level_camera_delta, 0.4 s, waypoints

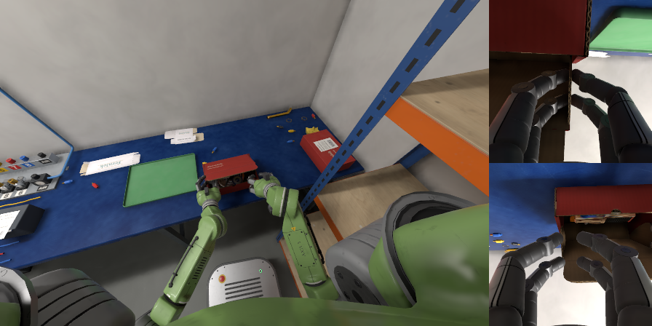R 57 596 348, -22 69 69, -96 -2 -29, 16, tips 18 -16 146, 18 16 147, -18 16 147, -18 -16 147. L -172 647 377, -26 33 91, -96 2 -29, 0, tips 18 6 147, 18 -7 146, -18 -7 146, -18 6 145. Base. Head -10 54. Camera 761, 0 81 59, 100 0 0

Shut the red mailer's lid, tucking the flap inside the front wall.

R454452496464495495501i500500500m500500500r500500500 L500504500497500500501t500480489i500526484m500521489r500484493 B500500500
